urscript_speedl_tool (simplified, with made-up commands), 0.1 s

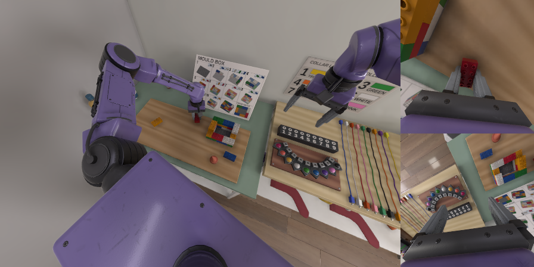R 344 350 282, 0 100 0, -79 0 62, 94. L -21 664 515, 0 100 0, -100 0 -5, 31. Base. Head 38 59. Camera 705, 0 86 51, 100 0 0

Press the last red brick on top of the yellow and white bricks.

right: speedl(in_tool([0.000, 0.000, 0.000, 0.00, 0.00, 0.00]), a=5)
right: rq_move(0)
left: speedl(in_tool([0.078, -0.088, -0.165, 0.00, -0.01, 0.29]), a=5)
left: rq_move(199)
set_base([0.000, 0.000, 0.00])
set_head([0.00, 0.00])
